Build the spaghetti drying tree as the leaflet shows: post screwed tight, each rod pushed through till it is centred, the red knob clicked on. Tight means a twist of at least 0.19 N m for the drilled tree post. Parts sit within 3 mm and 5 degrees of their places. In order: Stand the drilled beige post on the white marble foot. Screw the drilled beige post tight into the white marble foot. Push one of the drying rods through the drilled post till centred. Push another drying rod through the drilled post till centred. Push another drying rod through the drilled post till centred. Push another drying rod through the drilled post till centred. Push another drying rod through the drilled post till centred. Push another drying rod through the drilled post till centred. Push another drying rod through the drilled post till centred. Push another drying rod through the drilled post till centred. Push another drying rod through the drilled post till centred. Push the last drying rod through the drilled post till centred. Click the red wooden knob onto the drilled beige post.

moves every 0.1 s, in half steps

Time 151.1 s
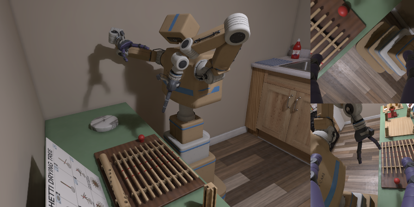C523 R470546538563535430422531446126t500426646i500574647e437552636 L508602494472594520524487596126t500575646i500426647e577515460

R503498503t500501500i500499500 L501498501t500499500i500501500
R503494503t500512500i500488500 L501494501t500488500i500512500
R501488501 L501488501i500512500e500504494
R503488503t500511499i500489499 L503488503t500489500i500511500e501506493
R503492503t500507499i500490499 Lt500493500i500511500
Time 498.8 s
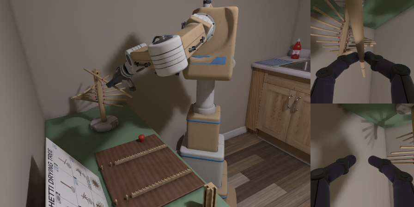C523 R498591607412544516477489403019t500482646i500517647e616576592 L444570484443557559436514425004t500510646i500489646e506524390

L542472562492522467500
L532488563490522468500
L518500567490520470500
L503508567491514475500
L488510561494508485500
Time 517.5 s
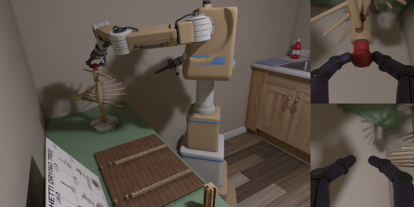C523 R498591608412544516477489403019t500482646i500517647e617577592 L406562549454567559421500439029t500522645i500477646e465519460

L502508498
L504508499
hold
hold
L502498498500500500500
hold
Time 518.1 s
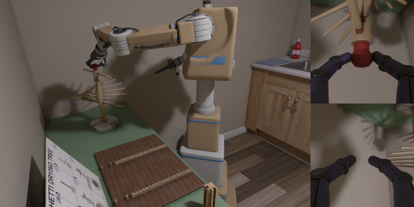C523 R498591608412544516477489403019t500482646i500517647e616577592 L406562549454566559421500439029t500522645i500477646e466520460

L502498500
hold
hold
L502496498
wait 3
Lt500486495i500523491
Lt500495499i500508498
Lt500501500i500499500
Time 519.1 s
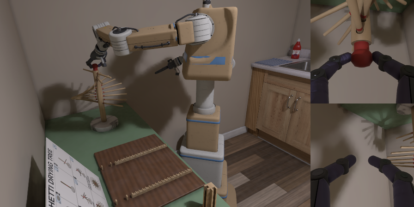C523 R498591608412544516477489403019t500482646i500517647e617577592 L406562549454567559421500439031t500523646i500476646e465520460

Lt500503500i500497500
Lt500505500i500495500
Lt500518500i500483500
Lt500518500i500482500
L504498499i500486500
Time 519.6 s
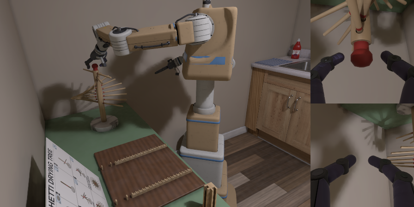C523 R498591608412544516477489403019t500482646i500517647e617577592 L406562549454566559421500439064t500541646i500460647e466520460

Lt500505500i500494500
hold
L504494497
L514484484
L524474469
L531464460
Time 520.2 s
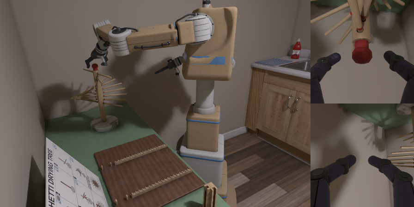C523 R498591608412544516477489403019t500482646i500517647e617577592 L409559546454566559421499439070t500543646i500457647e465520456

L535462460
L545464462498502498500
L557472465
L575478465
L583488468
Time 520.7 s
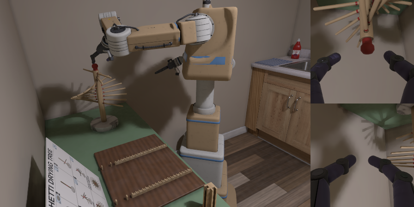C523 R498591608412544516477489403019t500482646i500517647e617577592 L422552536454567559421500439070t500543646i500457647e466518445

L555494479
L525498491
hold
hold
L502498500500500500500
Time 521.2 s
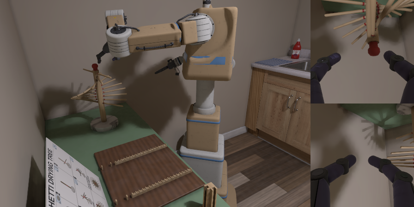C523 R498591608412544516477489403019t500482646i500517647e616577592 L428551534455567559421500439070t500543646i500457647e466518442

hold
hold
hold
hold
hold
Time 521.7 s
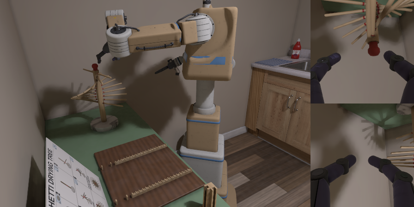C523 R498591608412544516477489403019t500482646i500517647e617577592 L428551534455567559421500439070t500543646i500457647e466518442

hold
hold
hold
hold
hold
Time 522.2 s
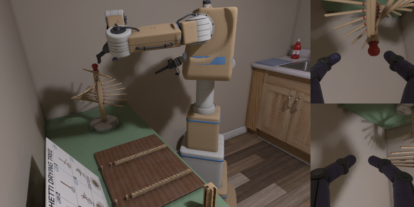C523 R498591608412544516477489403019t500482646i500517647e617577592 L428551534455567559421500439070t500543646i500457647e466518442

done
